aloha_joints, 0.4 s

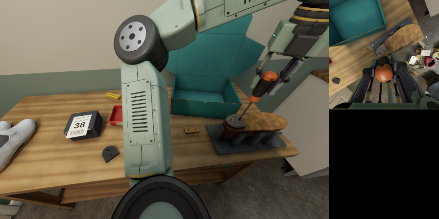R joints -11 124 63 92 54 109 -66, 509 -314 301, 3 -2 -100, -51 -86 0, 32. Torso joints 618. Base. Head -4 46. Camera 236 -5 498, 69 -5 -72, -7 -100 0
[-0.185, 2.165, 1.105, 1.612, 0.940, 1.909, -1.146, 0.27, 0.618, 0.000, 0.000, 0.000, -0.068, 0.804]

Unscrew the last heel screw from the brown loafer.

[-0.197, 2.168, 1.109, 1.624, 0.931, 1.894, -2.105, 0.20, 0.619, 0.000, 0.000, 0.000, -0.071, 0.802]
